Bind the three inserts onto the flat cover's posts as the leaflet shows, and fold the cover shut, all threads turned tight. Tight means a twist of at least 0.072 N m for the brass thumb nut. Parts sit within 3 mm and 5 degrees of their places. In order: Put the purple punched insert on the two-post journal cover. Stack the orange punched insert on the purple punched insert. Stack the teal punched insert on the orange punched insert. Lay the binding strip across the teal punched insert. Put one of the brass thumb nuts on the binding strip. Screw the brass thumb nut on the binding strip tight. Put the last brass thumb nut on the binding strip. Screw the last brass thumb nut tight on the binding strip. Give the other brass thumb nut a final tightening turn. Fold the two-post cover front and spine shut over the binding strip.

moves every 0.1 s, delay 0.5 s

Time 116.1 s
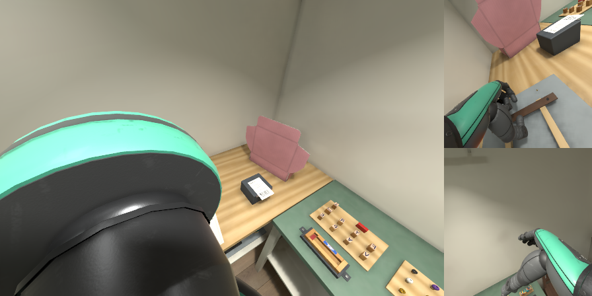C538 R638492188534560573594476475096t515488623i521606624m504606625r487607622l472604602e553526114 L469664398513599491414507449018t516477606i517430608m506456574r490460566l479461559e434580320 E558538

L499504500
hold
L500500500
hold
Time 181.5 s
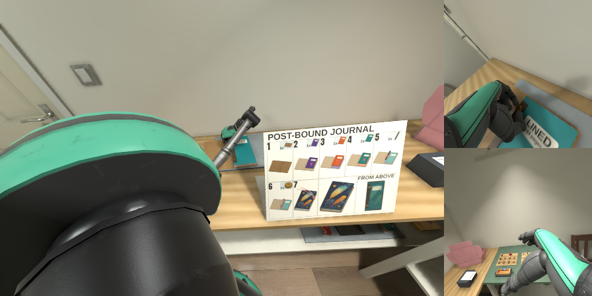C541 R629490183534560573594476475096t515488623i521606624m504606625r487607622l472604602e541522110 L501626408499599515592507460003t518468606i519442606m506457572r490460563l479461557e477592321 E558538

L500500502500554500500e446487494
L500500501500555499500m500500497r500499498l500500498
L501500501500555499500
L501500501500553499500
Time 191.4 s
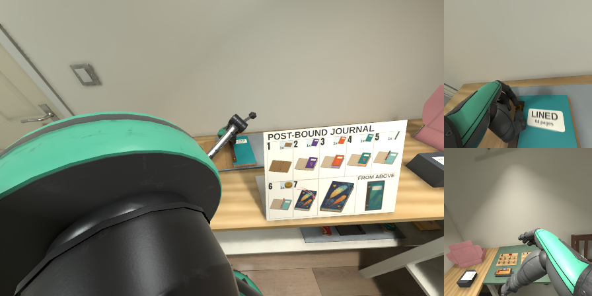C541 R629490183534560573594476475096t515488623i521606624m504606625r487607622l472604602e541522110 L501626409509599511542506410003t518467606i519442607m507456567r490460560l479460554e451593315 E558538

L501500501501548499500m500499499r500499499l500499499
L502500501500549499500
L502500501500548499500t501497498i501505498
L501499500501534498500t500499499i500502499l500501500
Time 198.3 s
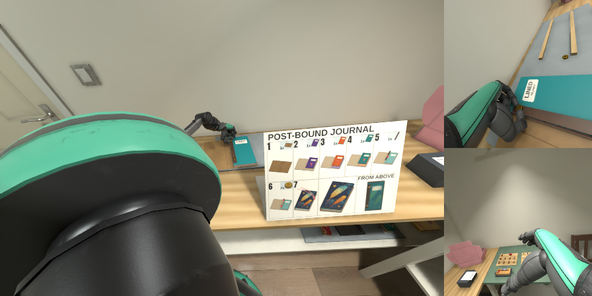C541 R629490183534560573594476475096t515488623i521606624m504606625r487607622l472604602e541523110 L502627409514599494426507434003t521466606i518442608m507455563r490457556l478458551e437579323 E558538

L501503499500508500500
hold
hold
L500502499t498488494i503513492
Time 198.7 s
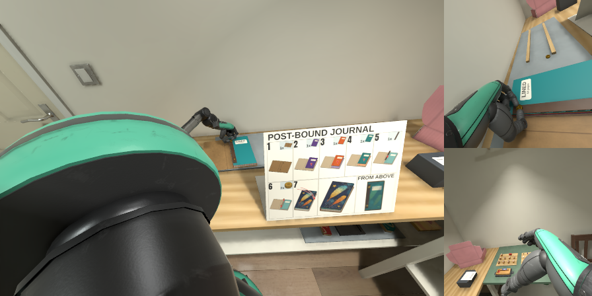C541 R629490183534560573594476475096t515488623i521606624m504606625r487607622l472604602e541522110 L502627409512599490409507459003t521466606i518442608m507455563r490457556l478458551e444576330 E558538

L500501499t499496498i501505498
Lt500501500i500499500
Lt500502500
Lt500502500i500498500
Lt500503500i500497500
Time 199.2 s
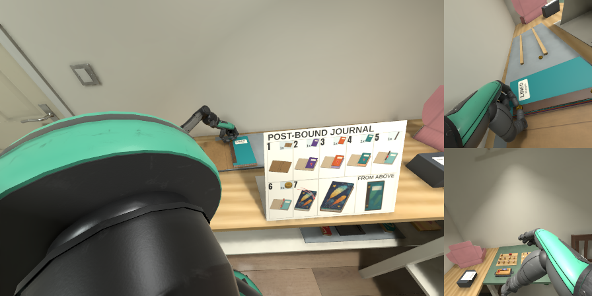C541 R629490183534560573594476475096t515488623i521606624m504606625r487607622l472604602e541522110 L502627409511599489406507465003t521467606i518442608m507455563r490457556l478458551e445575331 E558538

Lt500505502i499496500
Lt500506502
L501498499t500505501
L506488497t499502500i500498500m500501502r500501502l500501501
L514477494500499500500t498500499i500496500m500501506r500502504l500502504
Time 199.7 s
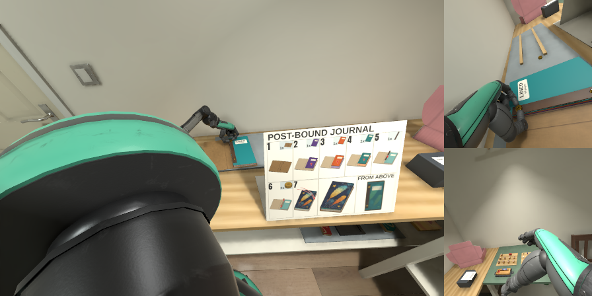C541 R629490183534560573594476475096t515488623i521606624m504606625r487607622l472604602e541522110 L502627409511599489406507466006t521468606i518440608m507455563r490457556l478458551e445575331 E558538

L531479487500496500500t497500500r500501503l501503504
L546488481500492500500t497500500m500500506r500501506l501501505
L554496477500490500500m499500506r500501505
L556499476500490500500r500500504l500500503
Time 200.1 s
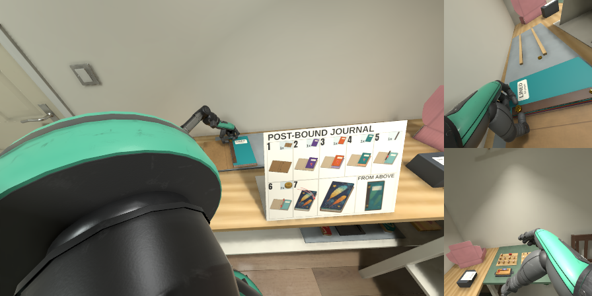C541 R629490183534560573594476475096t515488623i521606624m504606625r487607622l472604602e541522110 L503625408511599489406507466013t521474607i518436608m507455563r490457556l478458551e445575330 E558538

L553501477500490500500m500500503r500500502
L548502479500490499500r500500502l500500502
L539506483m500500501
L531510487500497500500
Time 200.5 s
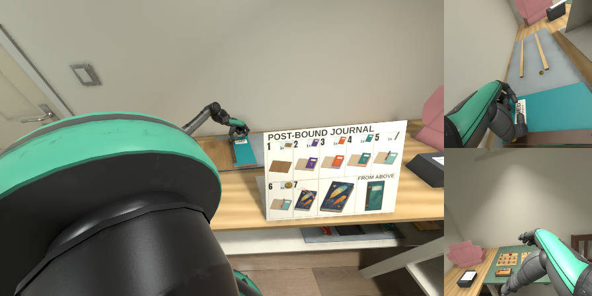C541 R629490183534560573594476475096t515488623i521606624m504606625r487607622l472604602e541522110 L520620401512599490410506457014t518473607i518433608m507456571r490459563l479460556e445577329 E558538

L522511491500499500500r500500501l501500501
L514510494
L507506497
L503503498
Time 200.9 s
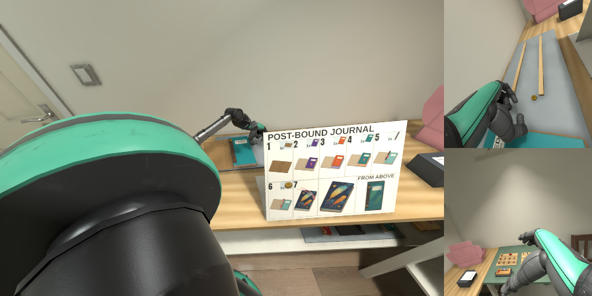C541 R629490183534560573594476475096t515488623i521606624m504606625r487607622l472604602e541522110 L539620393513599492416506446014t518473607i518433608m506456574r490459565l478461558e449580329 E558538

L501501499
hold
L500500500
hold
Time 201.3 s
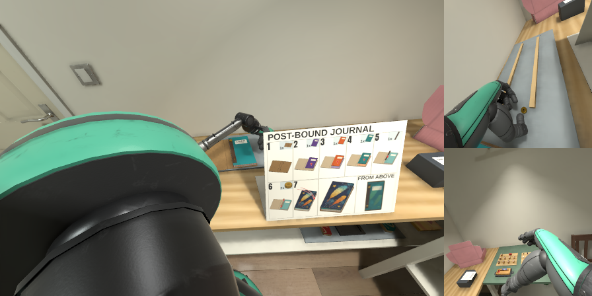C541 R629490183534560573594476475096t515488623i521606624m504606625r487607622l472604602e541522110 L547625389513599492417506445014t518473607i518433608m506456574r490460566l479461560e455583328 E558538

hold
L501505500
L502510500
L501510500501499500500
L500508500
L500507500
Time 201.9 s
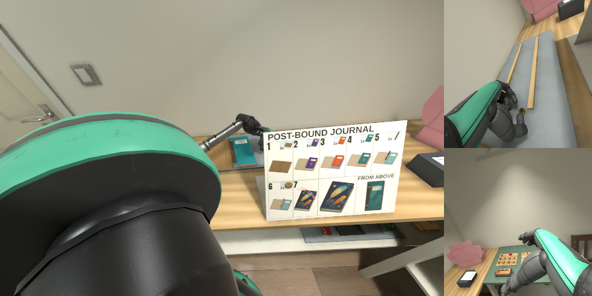C541 R629490183534560573594476475096t515488623i521606624m504606625r487607622l472604602e541522110 L548625389513599492417506445014t518473607i518433608m506456574r490460566l479461560e456583328 E558538

L500506500
L500504500
hold
hold
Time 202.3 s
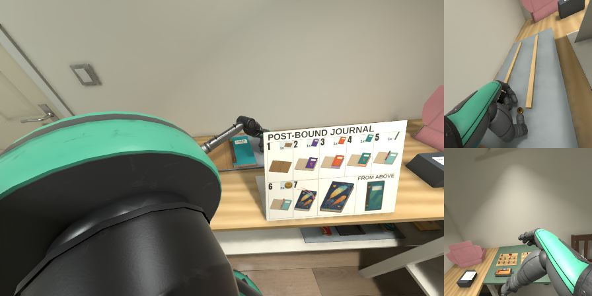C541 R629490183534560573594476475096t515488623i521606624m504606625r487607622l472604602e541522110 L548629389513599493417507445014t518473607i518433608m506456574r490460566l479461560e456584327 E558538

Lt499500500
hold
L500501500t499501500
hold
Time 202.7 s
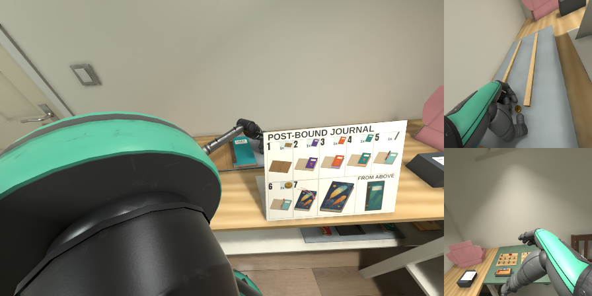C541 R629490183534560573594476475096t515488623i521606624m504606625r487607622l472604602e541522110 L548631389513599493417507445014t518473607i518433608m506456574r490460566l479461560e457585327 E558538

Lt500495500i500505500
Lt500495500
Lt500496500i500505499
Lt500497500i501506500
hold
Lt500498500i501505500
Lt500497500i500506499
Lt500497500i500501499
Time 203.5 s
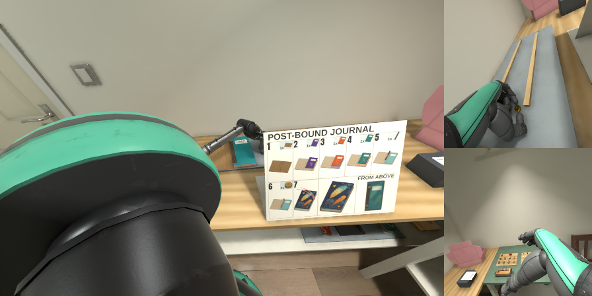C541 R629490183534560573594476475096t515488623i521606624m504606625r487607622l472604602e541523110 L548631389513599493417507445009t517470606i518437608m506456574r490460566l479461560e457585327 E558538

Lt500500499i500502498r500500499
L500501500t501498498i501504497m500500497r500500497l500500497
Li501504498
L500501500t501497499i501504499m500500497r500500497
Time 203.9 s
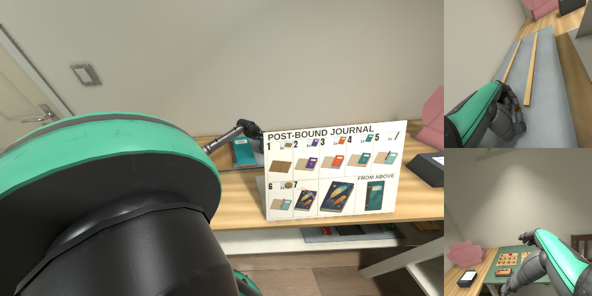C541 R629490183534560573594476475096t515488623i521606624m504606625r487607622l472604602e541523110 L548631389513599493417507445004t517468606i519442608m506456574r490460566l479461560e457585327 E558538

Lt500497499m500500497r500500497l500500498
Lm500500497r500500497l500500498
L501502500i500505498m500500497r500500497l501499498
Lm500500497r500500497l501499498
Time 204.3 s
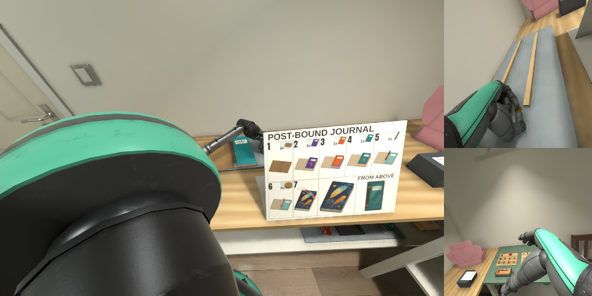C541 R629490183534560573594476475096t515488623i521606624m504606625r487607622l472604602e541523110 L548631389513599493417507445003t518468606i518442607m506456573r490460564l479460558e457585327 E558538

hold
Lm500500497r500499498l500500498
hold
L501500500
